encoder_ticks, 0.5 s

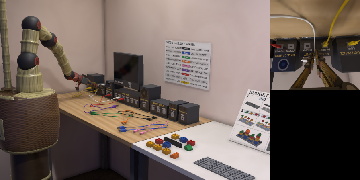R joints -33 15 90 34 -116 38 140, 755 287 884, 90 -8 -44, 8 100 0, 5. Torso joints 252. Base. Camera -859 -1937 1451, 66 72 -21, 74 -68 0
1674,2224,3073,2439,732,2476,3638,5,252,0,0,2048

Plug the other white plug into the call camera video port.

1652,2084,3046,2593,868,2426,3533,24,252,0,0,2048
